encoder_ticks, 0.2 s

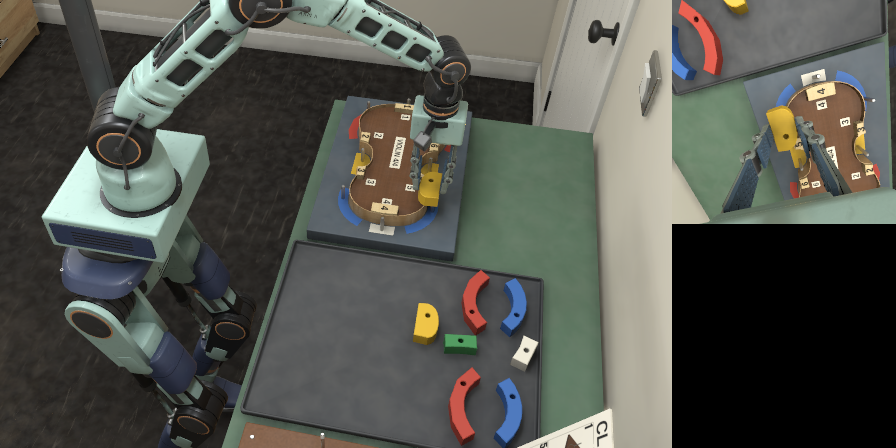R joints -13 38 9 88 -7 55 114, 552 179 128, 0 -1 -100, -100 0 0, 40. Torso joints 407. Base. Camera 578 -859 1150, -14 65 -75, 98 20 0
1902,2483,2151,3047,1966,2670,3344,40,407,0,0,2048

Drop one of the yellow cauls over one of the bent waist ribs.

1830,2514,2148,2994,1968,2689,3407,30,407,0,0,2048
